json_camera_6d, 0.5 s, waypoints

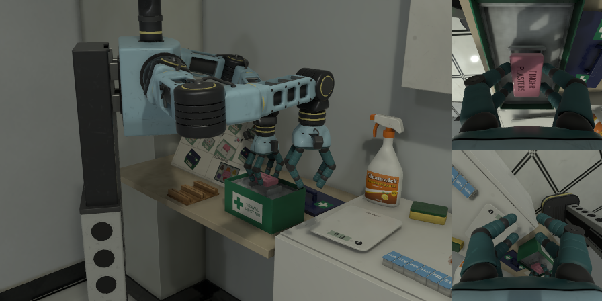R 190 67 1153, 0 95 30, -100 1 -3, 29, tips 19 -23 131, 19 23 131, -19 23 131, -19 -23 131. L 115 79 1514, 0 95 31, 77 -20 60, 43, tips 18 29 131, 19 -30 131, -19 -30 131, -19 29 131. Base. Camera 669, 0 -95 -31
{"right": {"position": [0.190, 0.067, 1.153], "rotation": [0.034, 0.303, -0.952, -0.999, 0.010, -0.032], "gripper": 0.029, "thumb": [0.019, -0.023, 0.131], "index": [0.019, 0.023, 0.131], "middle": [-0.019, 0.023, 0.131], "ring": [-0.019, -0.023, 0.131]}, "left": {"position": [0.115, 0.079, 1.514], "rotation": [-0.633, -0.241, 0.735, 0.774, -0.195, 0.603], "gripper": 0.043, "thumb": [0.018, 0.029, 0.131], "index": [0.019, -0.030, 0.131], "middle": [-0.019, -0.030, 0.131], "ring": [-0.019, 0.029, 0.131]}, "base": [0.000, 0.000, 0.000]}

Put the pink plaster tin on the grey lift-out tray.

{"right": {"position": [0.190, 0.066, 1.154], "rotation": [0.033, 0.303, -0.953, -0.999, 0.010, -0.032], "gripper": 0.030, "thumb": [0.019, -0.023, 0.131], "index": [0.019, 0.023, 0.131], "middle": [-0.019, 0.023, 0.131], "ring": [-0.019, -0.023, 0.131]}, "left": {"position": [0.115, 0.103, 1.522], "rotation": [-0.645, -0.236, 0.727, 0.764, -0.200, 0.613], "gripper": 0.028, "thumb": [0.018, 0.020, 0.129], "index": [0.019, -0.013, 0.127], "middle": [-0.019, -0.014, 0.127], "ring": [-0.019, 0.014, 0.127]}, "base": [0.000, 0.000, 0.000]}
